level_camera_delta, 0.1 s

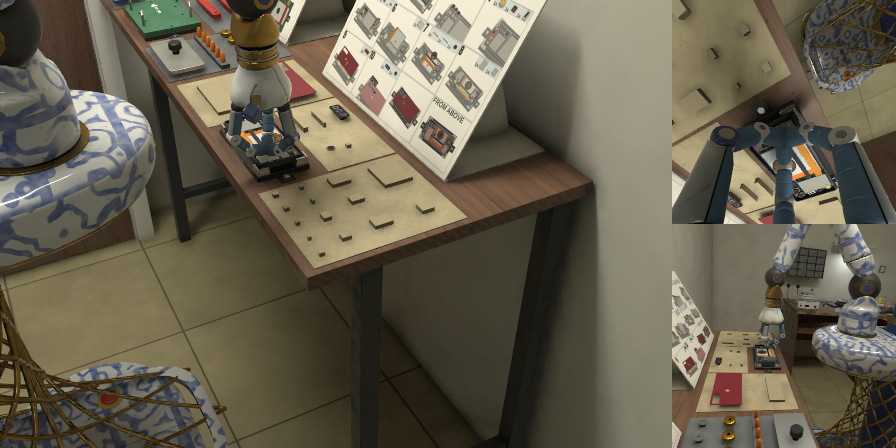R -115 601 990, 1 100 0, -84 1 54, 0, tips 0 -7 133, 6 4 133, -6 3 132. Base. Camera 1436, -1 60 80, 100 2 0

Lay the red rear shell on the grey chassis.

R500498500500502500500t500506496i492495494m508495495 B500500500
